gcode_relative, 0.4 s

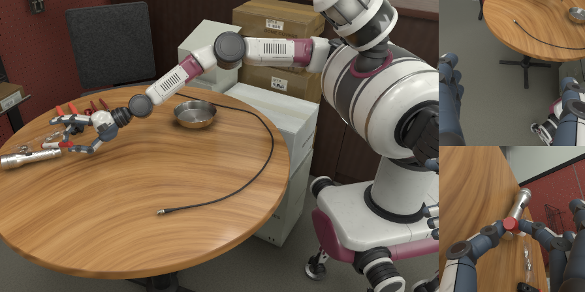R 1039 -221 811, 93 14 -33, 36 -35 86, 12, tips 0 -15 144, 23 77 145, 0 14 146, -23 78 145. L 370 406 1040, 69 -50 -52, -58 -81 2, 126, tips 0 76 145, 23 -74 147, 0 -74 147, -23 -74 147. Camera 829 780 1464, -19 -79 -58, -97 23 1

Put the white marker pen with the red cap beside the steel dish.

T1 G91 G1 X-10.7 Y19.8 Z-1.6 A-1.6 B-0.6 C-5.9 S0.0
